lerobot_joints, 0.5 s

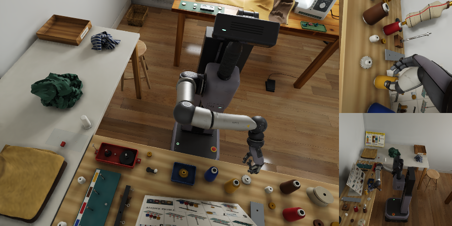R joints 113 7 87 107 -110 -83 61, 425 144 900, 19 -27 -94, 82 57 1, 28, tips 13 19 104, 20 60 105, 5 60 106, -8 34 55. Torso joints 610. Base. Camera 761 -202 1728, -55 -3 -83, -14 99 6
{"j1.pos": 112.9, "j2.pos": 7.4, "j3.pos": 87.2, "j4.pos": 106.6, "j5.pos": -109.8, "j6.pos": -82.9, "j7.pos": 61.2, "grip.pos": 35, "thumb_x.pos": 12.6, "thumb_y.pos": 19.4, "thumb_z.pos": 104.2, "index_x.pos": 20.1, "index_y.pos": 60.0, "index_z.pos": 105.0, "middle_x.pos": 5.2, "middle_y.pos": 60.4, "middle_z.pos": 105.8, "ring_x.pos": -8.2, "ring_y.pos": 33.5, "ring_z.pos": 55.5, "t1.pos": 610.0, "forward.pos": 0.0, "left.pos": 0.0, "turn_left.pos": 0.0}

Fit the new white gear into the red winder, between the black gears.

{"j1.pos": 106.9, "j2.pos": -4.6, "j3.pos": 81.9, "j4.pos": 95.2, "j5.pos": -115.8, "j6.pos": -79.8, "j7.pos": 64.6, "grip.pos": 35, "thumb_x.pos": 12.8, "thumb_y.pos": 19.7, "thumb_z.pos": 104.2, "index_x.pos": 20.1, "index_y.pos": 59.3, "index_z.pos": 105.0, "middle_x.pos": 5.2, "middle_y.pos": 60.4, "middle_z.pos": 105.7, "ring_x.pos": -8.2, "ring_y.pos": 33.6, "ring_z.pos": 54.7, "t1.pos": 609.9, "forward.pos": -0.1, "left.pos": -0.2, "turn_left.pos": 0.0}
